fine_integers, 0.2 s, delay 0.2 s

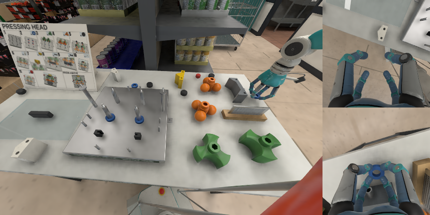R 297 -615 852, -1 0 -100, 0 100 0, 28, tips 0 -20 123, 21 0 122, 0 21 123, -20 0 122. L 382 341 1016, 1 0 -100, 58 -82 1, 54, tips 0 34 123, 34 0 123, 0 -34 123, -34 0 123. Base. Head -25 50. Camera 145 -32 1212, 58 -27 -77, -42 -91 0
29729,-61490,85206,-33,-31348,-66,2779,0,-1999,12272,2102,0,12236,0,2120,12274,-2030,0,12222,38190,34105,101588,29865,9533,121,5416,0,3397,12289,3359,0,12316,0,-3360,12274,-3352,0,12257,0,0,0,-4359,8723

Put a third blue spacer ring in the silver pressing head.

29783,-61447,85643,-37,-31343,-84,1301,0,-396,11466,-146,0,11086,0,-228,11023,70,0,11122,38200,34097,101581,29865,9534,117,5429,0,3406,12287,3407,0,12309,0,-3369,12267,-3363,0,12251,0,-1,5,-4355,8724
